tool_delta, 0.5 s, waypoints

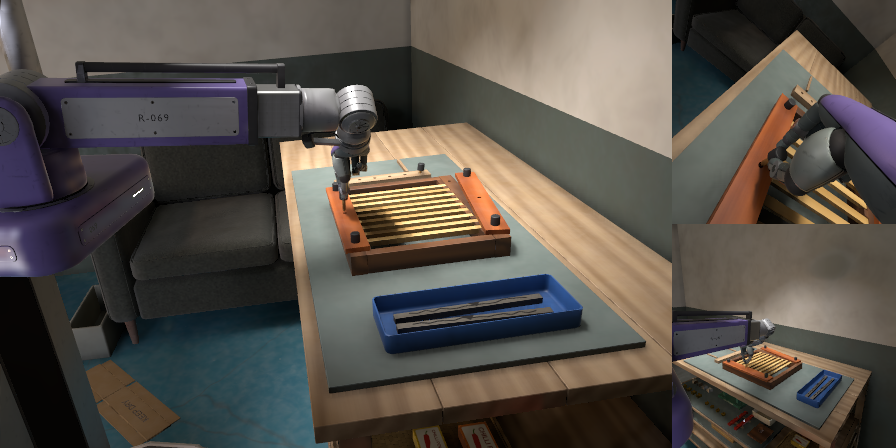R -13 409 1065, -1 100 5, -13 -5 99, 0, tips 16 37 121, 17 63 122, 7 32 71, -8 29 65, -17 31 56. Base. Camera 521, -3 41 91, 100 7 0

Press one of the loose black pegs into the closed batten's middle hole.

R498499506501500500500t502521490i503478493m500499501r500500498l500500501 B500501500
